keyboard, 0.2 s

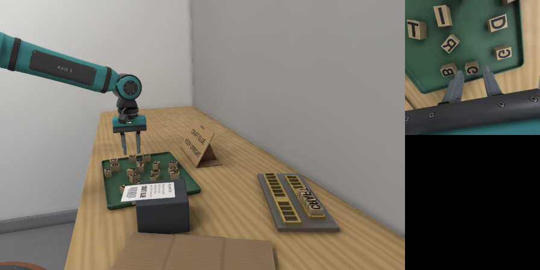R -256 323 972, 0 100 0, -96 0 -26, 35. Base. Camera 1191, 0 27 96, 100 2 0

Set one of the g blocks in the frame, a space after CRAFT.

> f12 s1
